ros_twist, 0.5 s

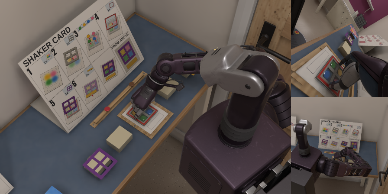R 442 -60 25, 20 5 -98, -26 96 0, 36, tips 13 6 105, 13 73 106, 5 36 62, -8 34 55, -18 33 50. Base. Camera -141 367 1150, 45 -34 -82, -60 -80 0

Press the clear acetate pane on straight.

twist: {linear: {x: 0.000, y: 0.000, z: 0.015}, angular: {x: 0.01, y: -0.01, z: 0.01}}
gripper: {position: 0.041}
thumb: {thumb_x: 0.000, thumb_y: -0.002, thumb_z: 0.000}
index: {index_x: 0.001, index_y: 0.004, index_z: -0.002}
middle: {middle_x: 0.000, middle_y: 0.000, middle_z: 0.000}
ring: {ring_x: 0.000, ring_y: 0.000, ring_z: 0.000}
little: {little_x: 0.000, little_y: 0.000, little_z: 0.000}
cmd_vel: {linear: {x: 0.000, y: 0.000}, angular: {z: 0.000}}
